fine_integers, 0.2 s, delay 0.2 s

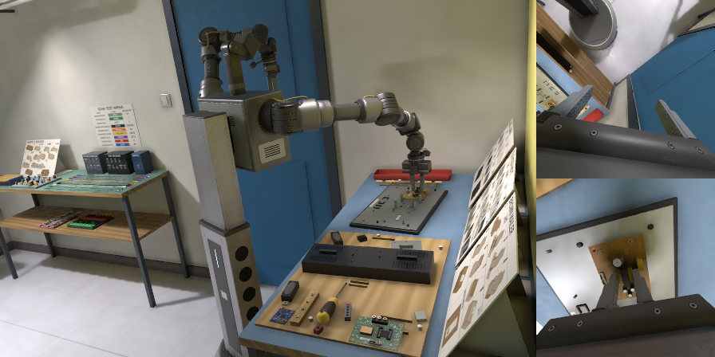R 641 -359 51, 0 0 -100, 33 -95 0, 26. L 430 289 510, 0 0 -100, 44 90 0, 110. Base. Camera -852 -1460 738, 53 79 -30, 80 -59 -15
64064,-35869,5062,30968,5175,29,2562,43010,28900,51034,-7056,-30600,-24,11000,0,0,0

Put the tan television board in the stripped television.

64039,-35775,5038,30961,5246,21,4062,43008,28908,51035,-7057,-30601,-23,11000,0,0,-2
